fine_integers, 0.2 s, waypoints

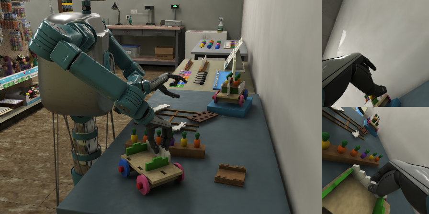R 341 -522 938, 6 0 -100, 85 53 5, 6, tips 16 33 124, 21 55 125, 9 55 125. L 455 -121 1031, 90 -1 -43, -43 2 -90, 38, tips 15 -11 124, 15 -83 126, 6 -43 74. Base. Camera 285 -1472 1403, 6 95 -32, 100 -6 0
34080,-52195,93753,14944,27063,380,646,1556,3323,12423,2083,5482,12540,870,5455,12480,45519,-12072,103117,-15121,15490,-9684,3756,1480,-1054,12438,1472,-8305,12552,644,-4314,7364,0,0,0

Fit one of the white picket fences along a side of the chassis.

34091,-52221,95893,14943,27042,389,1448,1557,2824,12421,2029,6131,12592,968,6103,12477,44384,-9891,101758,-15055,17079,-8876,4213,1486,-740,12437,1475,-8634,12550,646,-4347,7303,-2,-17,-2
